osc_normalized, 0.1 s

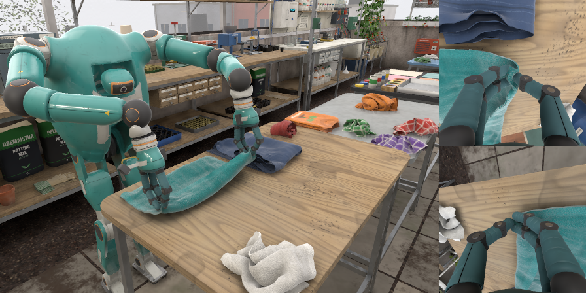R 638 -181 868, 31 0 -95, -95 0 -31, 0, tips 0 -7 144, 12 7 146, -12 4 146. L 638 175 895, 22 1 -98, 97 8 22, 0, tips 0 7 143, 12 -10 146, -12 -9 145. Base. Camera 1230 -560 1317, -65 65 -39, 71 70 -1

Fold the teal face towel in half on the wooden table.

[0.024, 0.000, 0.001, 0.001, -0.028, 0.000, 1.00, 0.000, 0.000, 0.000, 0.000, 0.000, 0.000, 0.000, 0.000, 0.000, 0.022, 0.000, -0.002, -0.004, -0.035, 0.001, 1.00, 0.000, 0.000, 0.000, 0.000, 0.000, 0.000, 0.000, 0.000, 0.000, 0.000, 0.000, 0.000]
